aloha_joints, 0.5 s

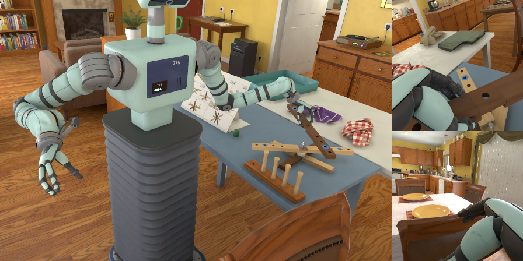R joints -47 37 41 144 47 -47 88, 271 -472 1112, 71 23 -66, 52 -81 28, 81, tips 13 -10 103, 18 89 104, 3 90 105. L joints -3 29 51 97 67 -87 45, 334 622 974, 39 -30 -87, -61 -80 0, 30, tips 12 -16 104, 21 -59 105, 5 -59 105. Torso joints 358. Base. Camera 932 -690 1606, -63 62 -47, 68 73 5
[-0.050, 0.501, 0.898, 1.686, 1.171, -1.513, 0.781, 0.37, 0.012, -0.016, 0.104, 0.021, -0.059, 0.105, 0.005, -0.059, 0.105, -0.820, 0.639, 0.722, 2.507, 0.821, -0.828, 1.531, 1.00, 0.013, -0.010, 0.103, 0.018, 0.089, 0.104, 0.003, 0.090, 0.105, 0.358, 0.000, 0.000, 0.000]

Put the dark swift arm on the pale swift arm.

[-0.051, 0.478, 0.881, 1.528, 1.218, -1.379, 0.513, 0.19, 0.016, -0.045, 0.095, 0.019, -0.046, 0.101, 0.005, -0.045, 0.100, -0.821, 0.638, 0.722, 2.506, 0.821, -0.828, 1.531, 1.00, 0.013, -0.010, 0.103, 0.018, 0.089, 0.104, 0.003, 0.090, 0.105, 0.358, 0.000, 0.000, 0.000]
